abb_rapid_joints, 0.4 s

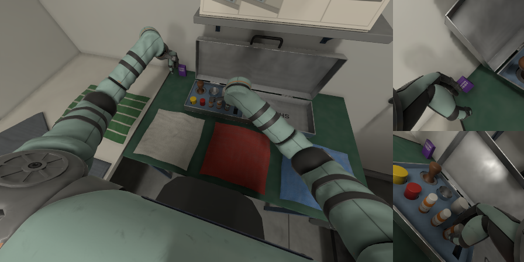R joints 56 13 -45 88 48 -106 90, 546 17 57, 0 0 -100, 100 5 0, 16, tips 12 26 104, 18 54 105, 3 54 105. L joints 53 44 -22 74 66 -83 44, 659 319 108, 0 0 -100, -100 0 0, 36, tips 13 -15 105, 18 -63 105, 3 -64 105. Torso joints 236. Base. Head 17 54. Camera 130 23 542, 44 17 -88, 29 -96 -4
T_ROB_R: MoveAbsJ [56.2,13.3,-45.3,88.0,47.6,-106.2,90.3], vmax, fine, tool0;
T_ROB_R: g_MoveTo 15.7;
T_ROB_R: Set_thumb [12.3,25.5,104.1];
T_ROB_R: Set_index [17.8,53.6,105.2];
T_ROB_R: Set_middle [3.2,54.1,105.1];
T_ROB_L: MoveAbsJ [53.1,44.5,-22.1,73.6,66.1,-82.9,43.6], vmax, fine, tool0;
T_ROB_L: g_MoveTo 35.9;
T_ROB_L: Set_thumb [12.6,-15.1,104.6];
T_ROB_L: Set_index [18.1,-63.5,105.4];
T_ROB_L: Set_middle [3.2,-63.8,105.1];
Set_torso [236.4];
Set_base [0.0,0.0,0.0];
Set_head [17.1,54.4];

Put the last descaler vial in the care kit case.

T_ROB_R: g_MoveTo 21.4;
T_ROB_R: Set_thumb [12.0,21.7,103.9];
T_ROB_R: Set_index [17.9,57.0,105.3];
T_ROB_R: Set_middle [3.2,57.4,105.2];
T_ROB_L: g_MoveTo 35.8;
T_ROB_L: Set_thumb [12.6,-14.8,104.6];
T_ROB_L: Set_index [18.1,-63.6,105.4];
T_ROB_L: Set_middle [3.3,-63.8,105.1];
Set_base [0.2,-0.1,0.0];
Set_head [17.0,54.4];
